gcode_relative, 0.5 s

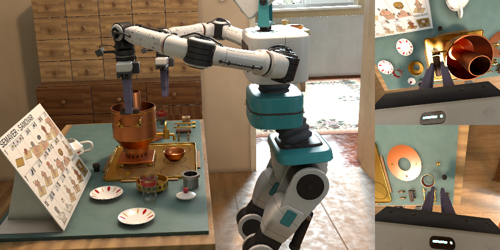R 462 -359 166, 1 0 -100, -17 -99 0, 19. L 559 204 244, -1 0 -100, -1 -100 0, 21. Base. Camera 353 1909 675, 1 -96 -28, -100 0 -4

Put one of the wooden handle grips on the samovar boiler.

T2 G91 G1 X1.7 Y0.0 Z-7.0 A0.0 B0.0 C-0.5 S11.9
